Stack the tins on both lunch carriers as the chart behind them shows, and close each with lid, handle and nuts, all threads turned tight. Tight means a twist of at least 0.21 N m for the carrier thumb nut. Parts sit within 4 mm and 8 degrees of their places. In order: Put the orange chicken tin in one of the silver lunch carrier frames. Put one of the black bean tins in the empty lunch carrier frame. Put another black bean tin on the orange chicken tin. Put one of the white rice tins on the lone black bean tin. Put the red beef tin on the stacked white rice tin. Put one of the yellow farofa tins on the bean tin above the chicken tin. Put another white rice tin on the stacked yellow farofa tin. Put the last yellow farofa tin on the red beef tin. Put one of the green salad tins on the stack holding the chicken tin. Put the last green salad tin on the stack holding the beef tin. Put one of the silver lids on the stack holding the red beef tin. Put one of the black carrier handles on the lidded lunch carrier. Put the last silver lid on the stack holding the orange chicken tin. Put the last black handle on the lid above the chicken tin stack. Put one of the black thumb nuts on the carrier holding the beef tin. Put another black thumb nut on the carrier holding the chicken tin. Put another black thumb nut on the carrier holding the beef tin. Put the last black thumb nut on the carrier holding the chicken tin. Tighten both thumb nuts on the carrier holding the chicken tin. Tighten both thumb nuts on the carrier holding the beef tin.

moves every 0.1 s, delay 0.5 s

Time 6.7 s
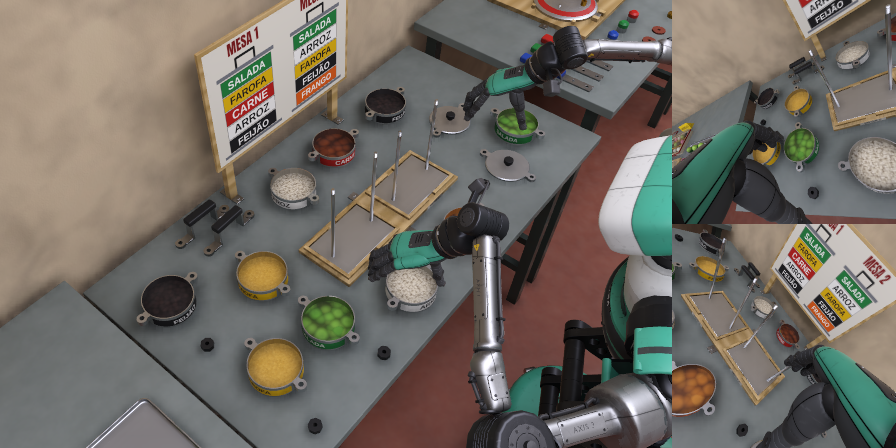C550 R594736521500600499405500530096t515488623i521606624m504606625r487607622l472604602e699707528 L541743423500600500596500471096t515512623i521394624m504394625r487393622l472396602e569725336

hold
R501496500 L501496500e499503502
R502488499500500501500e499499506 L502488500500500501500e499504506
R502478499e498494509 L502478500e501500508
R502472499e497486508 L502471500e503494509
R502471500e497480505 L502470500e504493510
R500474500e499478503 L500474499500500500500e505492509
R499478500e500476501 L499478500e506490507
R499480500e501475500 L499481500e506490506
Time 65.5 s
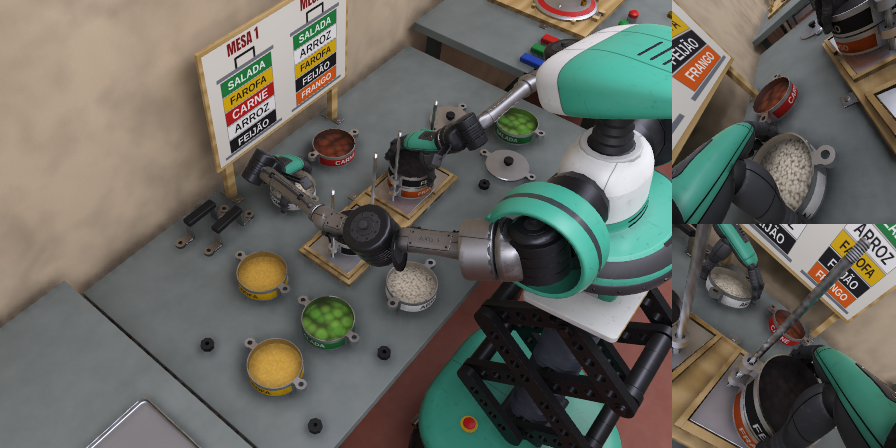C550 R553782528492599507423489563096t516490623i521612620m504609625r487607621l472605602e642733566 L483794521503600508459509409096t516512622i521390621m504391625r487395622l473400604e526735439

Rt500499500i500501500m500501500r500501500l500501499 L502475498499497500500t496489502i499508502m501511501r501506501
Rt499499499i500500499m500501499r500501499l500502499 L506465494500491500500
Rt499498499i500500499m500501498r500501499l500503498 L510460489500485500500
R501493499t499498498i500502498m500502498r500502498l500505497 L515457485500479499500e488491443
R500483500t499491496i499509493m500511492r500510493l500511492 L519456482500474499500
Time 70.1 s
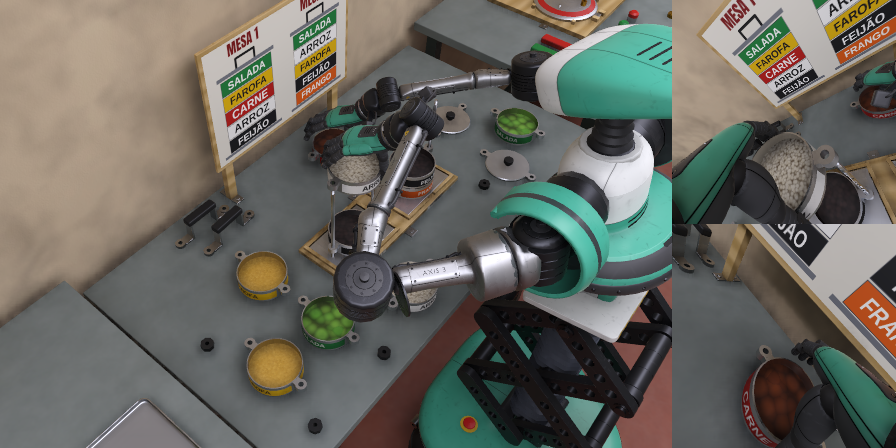C550 R509792558491600502405491529096t515469612i521624612m504625613r487625610l471621589e621733555 L519739487490599504591511460096t515512622i521389621m504391625r488394621l472398603e519716397

R500499500 L500499500
hold
hold
R501500500
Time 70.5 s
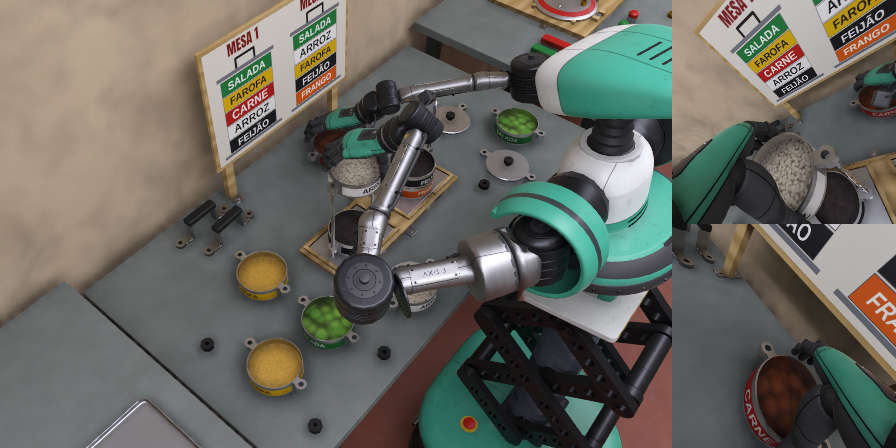C550 R508794559491600502405491529096t515469612i521624612m504625613r487625610l471621589e620734555 L519740486490599504591511460096t515513622i521390621m504391625r488395622l472398603e520716396

hold
hold
hold
L501498499
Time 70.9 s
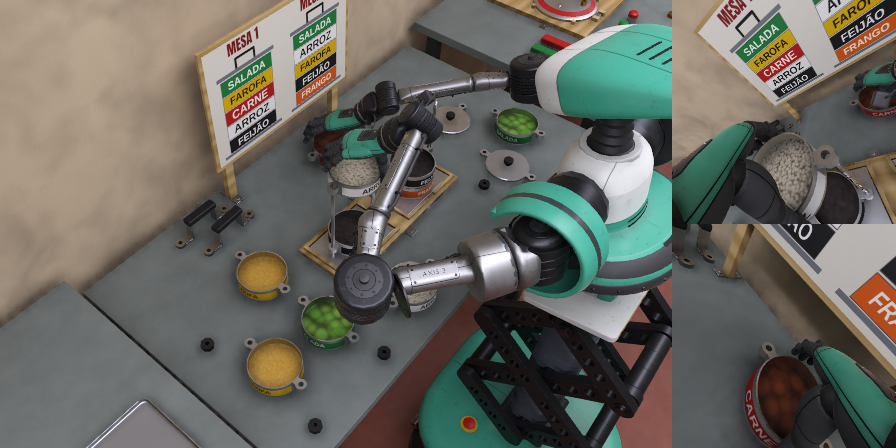C550 R508795558491600502405491529096t515469612i521624612m504625613r487625610l471621589e620734554 L519741487490599504591511460096t515513622i521390621m504391625r488395622l472398603e520717396

L501497500501499500500
L501496500
hold
L500497500
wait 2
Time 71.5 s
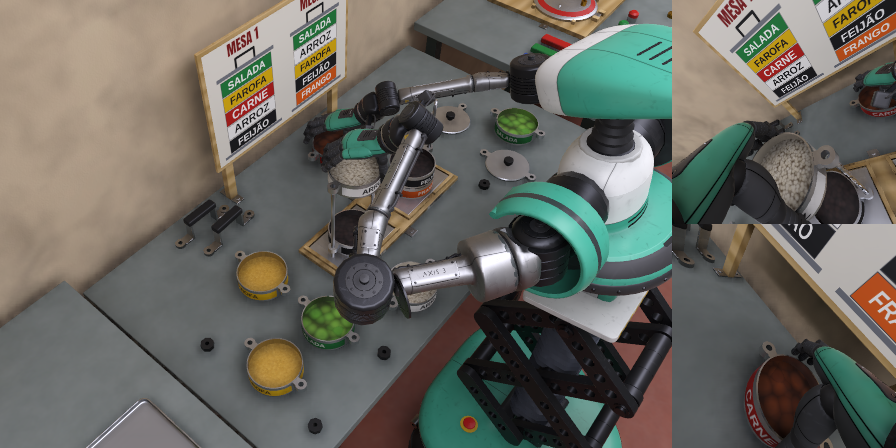C550 R508795558491600502405491529096t515469612i521624612m504625613r487625610l471621589e620735554 L519741486490599504591511460096t515513622i521390621m504391625r488395622l472398603e520717396

hold
hold
hold
L501500500
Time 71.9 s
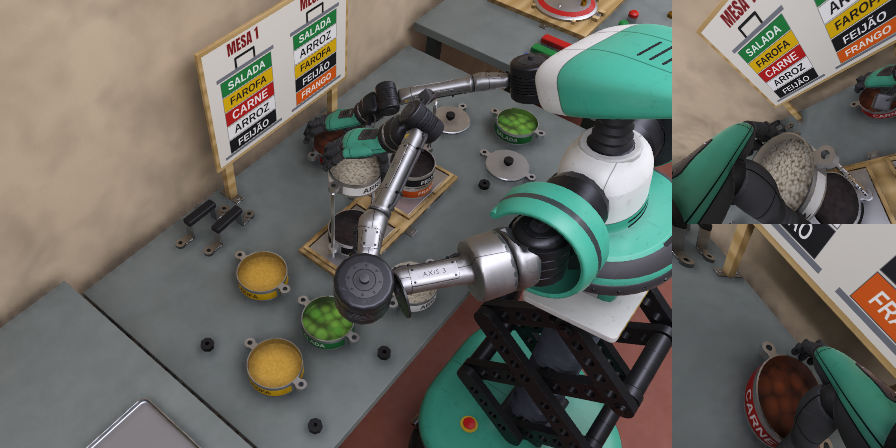C550 R508795558491600502405491529096t515469612i521624612m504625613r487625610l471621589e620735554 L519740487490599504591511461096t515513622i521390621m504391625r488395622l472398603e520716396

hold
hold
hold
hold
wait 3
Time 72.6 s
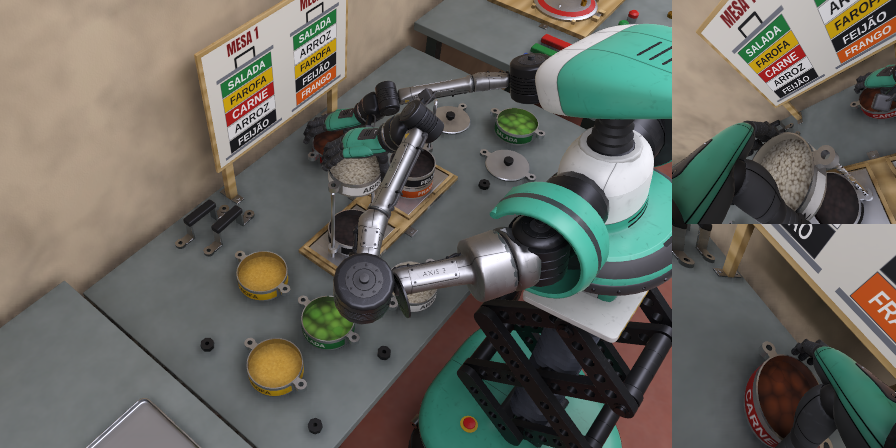C550 R508795558491600502405491529096t515469612i521624612m504625613r487625610l471621589e620735554 L519740487490599504591511461096t515513622i521390621m504391625r488395622l472398603e520717397

L501500500
hold
L501501500500501500500
L500502500
L500504500
L500505500
L500504500
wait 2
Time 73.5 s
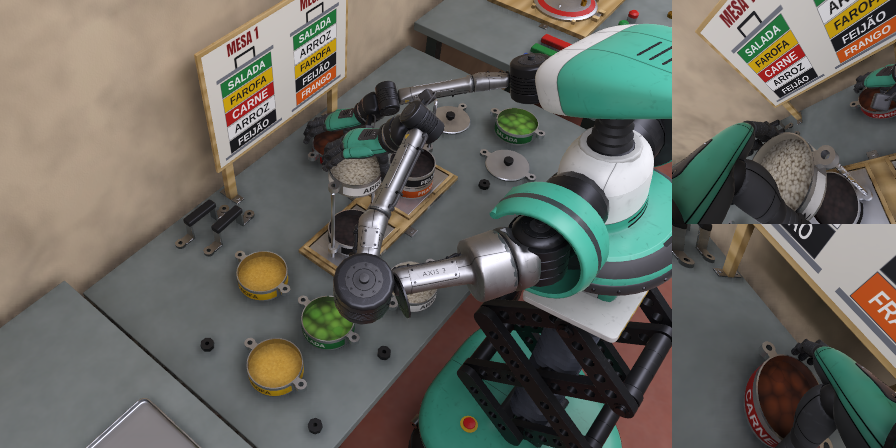C550 R508795558491600502405491529096t515469612i521624612m504625613r487625610l471621589e620735554 L519740487490599504591511461096t515513622i521390621m504391625r488395622l472398603e520717397

hold
hold
L501500499t497489502m501510502r501508502
L501502499
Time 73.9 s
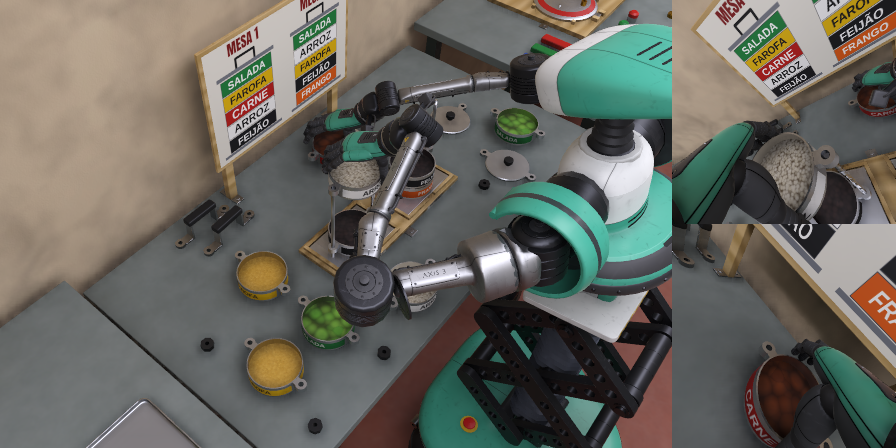C550 R508795558491600502405491529096t515469612i521624612m504625613r487625610l471621589e620735554 L519743487490599504591511460096t515513622i521390621m504391625r488395622l472398603e520718396

L501504500
L500505500
L500505500
L500505500
L501505500
L501505500
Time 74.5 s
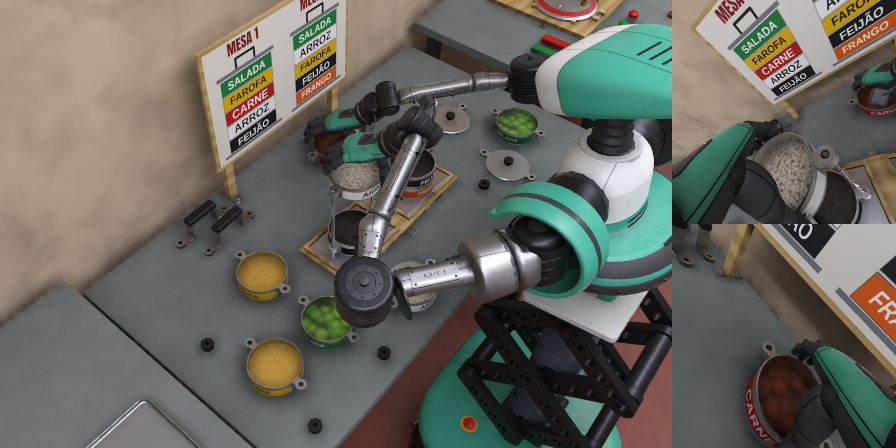C550 R508795558491600502405491529096t515469612i521624612m504625613r487625610l471621589e620735554 L519743487490599505591511460096t515512622i521390621m504391625r488395622l472398603e520718396

L501505500
L500505500
L500505499
L500505499
